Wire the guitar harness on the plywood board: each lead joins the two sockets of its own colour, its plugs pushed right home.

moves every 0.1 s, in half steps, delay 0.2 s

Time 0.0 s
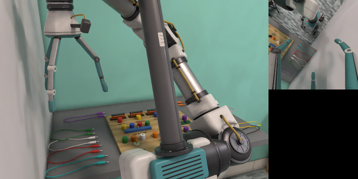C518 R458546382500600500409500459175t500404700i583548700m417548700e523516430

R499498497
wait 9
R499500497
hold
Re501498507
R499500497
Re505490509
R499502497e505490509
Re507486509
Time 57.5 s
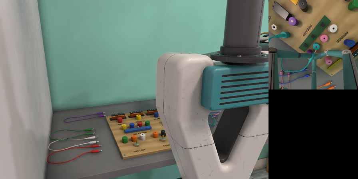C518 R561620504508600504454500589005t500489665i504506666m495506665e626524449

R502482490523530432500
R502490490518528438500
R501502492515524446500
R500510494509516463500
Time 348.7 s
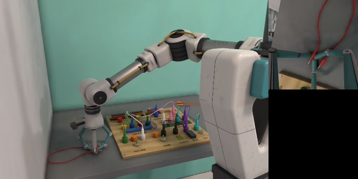C518 R461634437500600499482501598006t500488664i506506664m495506664e543523453

Rm511489492
hold
hold
R501486498
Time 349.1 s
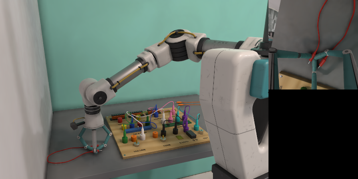C518 R461634437500600499482501598005t500489664i505506664m496506664e543523453

R501472498
R499444497
R499418497
R498386499e514436503
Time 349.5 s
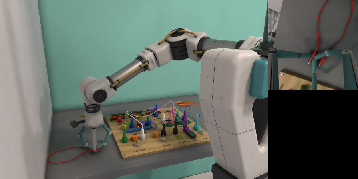C518 R461632437500600499482501598005t500489664i505506665m496506664e543522453

R503368508501502503500e523424507
R509372532499508513500e553424528
R515390560497516523500e580438547
R521422588495522533500
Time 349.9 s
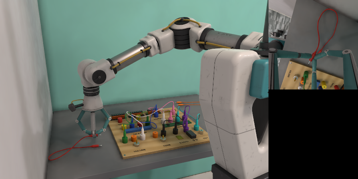C518 R461613438499600500483500599005t500489664i505506665m496506664e546512454

R525444605496524537500
R529464611496526542500
R528476613498526542500t500513494i488489490m511488491
R528486613500528543500e622512551
